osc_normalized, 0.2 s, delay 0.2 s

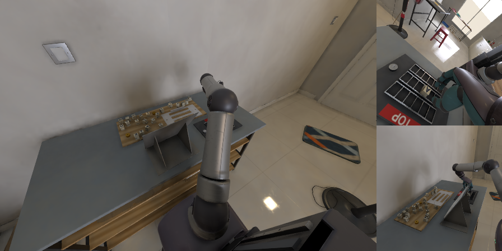R 446 -362 842, -2 1 -100, -100 -7 2, 25, tips 15 27 124, 23 67 125, 6 67 126, -10 43 60, -22 40 55. Base. Head -31 44. Camera 12 110 1371, 61 -36 -70, -51 -86 0

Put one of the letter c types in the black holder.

[0.212, 0.309, 0.001, -0.003, -0.002, 0.361, 0.47, 0.000, 0.000, 0.000, 0.000, 0.000, 0.000, 0.000, 0.000, 0.000, 0.001, -0.002, 0.000, 0.003, -0.001, 0.007, 0.000, 0.000, 0.000, 0.000, 0.000]
